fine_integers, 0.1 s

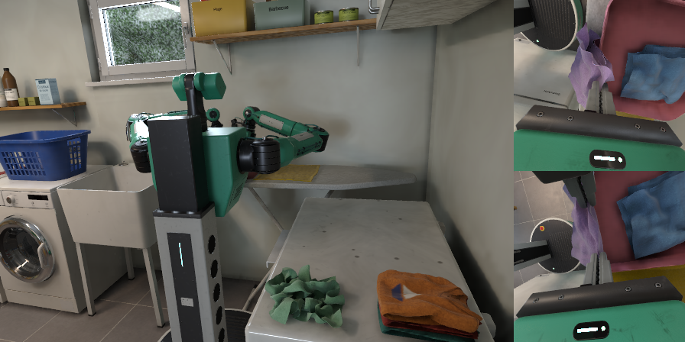R 549 -2 170, -8 29 -95, 100 0 -8, 2. L 547 95 167, -8 -26 -96, 100 0 -8, 2. Base. Camera -1147 -572 551, 93 27 -26, 27 -96 -6
54922,-168,17025,-20449,-20156,-2166,248,54660,9547,16748,21085,21239,-3701,245,0,0,0

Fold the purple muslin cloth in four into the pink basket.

58121,-107,16825,-20411,-20032,-1867,241,57870,9687,16497,21123,21478,-3969,188,0,2,0
